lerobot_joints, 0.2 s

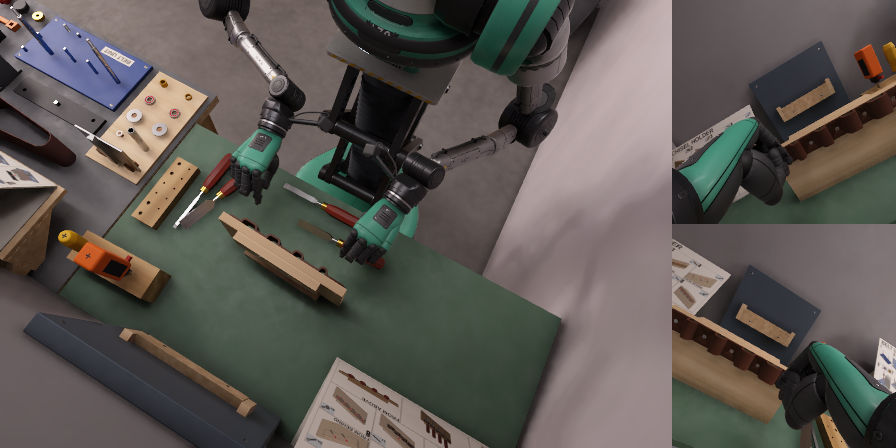R joints 11 44 -48 133 -29 -62 76, 439 -88 963, 57 14 -81, 82 -4 57, 0, tips 21 44 80, 17 48 125, 6 44 74, -10 40 66, -22 39 60. L joints -13 25 -16 133 -8 -41 36, 451 127 965, 55 -20 -81, -82 4 -57, 0, tips 21 -44 80, 17 -48 124, 6 -44 75, -10 -40 66, -22 -39 60. Torso joints 323. Base. Camera 654 189 1732, -30 -13 -94, -49 87 4
{"right_j1.pos": 10.9, "right_j2.pos": 44.0, "right_j3.pos": -48.5, "right_j4.pos": 133.2, "right_j5.pos": -28.9, "right_j6.pos": -62.2, "right_j7.pos": 76.1, "right_grip.pos": 0, "right_thumb_x.pos": 20.8, "right_thumb_y.pos": 44.0, "right_thumb_z.pos": 80.2, "right_index_x.pos": 17.1, "right_index_y.pos": 48.0, "right_index_z.pos": 124.6, "right_middle_x.pos": 5.9, "right_middle_y.pos": 43.7, "right_middle_z.pos": 74.2, "right_ring_x.pos": -9.6, "right_ring_y.pos": 40.0, "right_ring_z.pos": 66.3, "right_little_x.pos": -22.4, "right_little_y.pos": 38.5, "right_little_z.pos": 59.6, "left_j1.pos": -12.8, "left_j2.pos": 24.9, "left_j3.pos": -16.1, "left_j4.pos": 133.4, "left_j5.pos": -8.2, "left_j6.pos": -41.3, "left_j7.pos": 36.2, "left_grip.pos": 0, "left_thumb_x.pos": 20.9, "left_thumb_y.pos": -44.0, "left_thumb_z.pos": 80.3, "left_index_x.pos": 17.2, "left_index_y.pos": -47.5, "left_index_z.pos": 124.4, "left_middle_x.pos": 6.3, "left_middle_y.pos": -43.7, "left_middle_z.pos": 74.7, "left_ring_x.pos": -9.8, "left_ring_y.pos": -39.7, "left_ring_z.pos": 65.9, "left_little_x.pos": -22.1, "left_little_y.pos": -38.6, "left_little_z.pos": 59.8, "t1.pos": 323.4, "forward.pos": 0.0, "left.pos": 0.0, "turn_left.pos": 0.0}

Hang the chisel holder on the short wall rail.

{"right_j1.pos": 4.3, "right_j2.pos": 39.3, "right_j3.pos": -41.9, "right_j4.pos": 134.2, "right_j5.pos": -30.2, "right_j6.pos": -59.4, "right_j7.pos": 69.9, "right_grip.pos": 0, "right_thumb_x.pos": 20.8, "right_thumb_y.pos": 44.0, "right_thumb_z.pos": 80.1, "right_index_x.pos": 16.7, "right_index_y.pos": 47.7, "right_index_z.pos": 124.7, "right_middle_x.pos": 5.9, "right_middle_y.pos": 43.6, "right_middle_z.pos": 74.8, "right_ring_x.pos": -9.5, "right_ring_y.pos": 40.0, "right_ring_z.pos": 66.2, "right_little_x.pos": -21.6, "right_little_y.pos": 38.3, "right_little_z.pos": 60.0, "left_j1.pos": -13.9, "left_j2.pos": 22.2, "left_j3.pos": -14.7, "left_j4.pos": 134.4, "left_j5.pos": -7.4, "left_j6.pos": -40.6, "left_j7.pos": 32.5, "left_grip.pos": 0, "left_thumb_x.pos": 21.3, "left_thumb_y.pos": -44.8, "left_thumb_z.pos": 80.3, "left_index_x.pos": 17.1, "left_index_y.pos": -47.4, "left_index_z.pos": 124.4, "left_middle_x.pos": 6.4, "left_middle_y.pos": -43.2, "left_middle_z.pos": 75.0, "left_ring_x.pos": -9.8, "left_ring_y.pos": -39.7, "left_ring_z.pos": 65.8, "left_little_x.pos": -22.0, "left_little_y.pos": -38.3, "left_little_z.pos": 60.5, "t1.pos": 298.7, "forward.pos": 0.1, "left.pos": 0.1, "turn_left.pos": 0.0}
